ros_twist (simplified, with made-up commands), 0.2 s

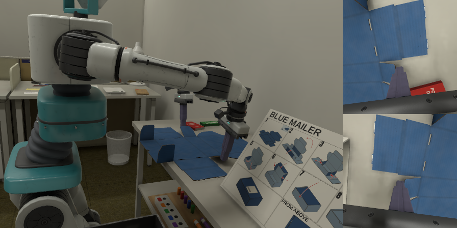R 581 -111 35, 0 17 -98, 2 98 17, 0. L 588 267 37, 0 -18 -98, 1 98 -18, 0. Base. Camera -11 -870 447, 41 87 -27, 91 -40 8

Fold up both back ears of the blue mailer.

right_twist: {linear: {x: 0.003, y: 0.065, z: 0.073}, angular: {x: 0.70, y: -0.01, z: 0.00}}
right_gripper: {position: 0.000}
left_twist: {linear: {x: 0.000, y: -0.062, z: 0.069}, angular: {x: -0.70, y: 0.00, z: 0.03}}
left_gripper: {position: 0.000}
cmd_vel: {linear: {x: 0.000, y: 0.000}, angular: {z: 0.00}}
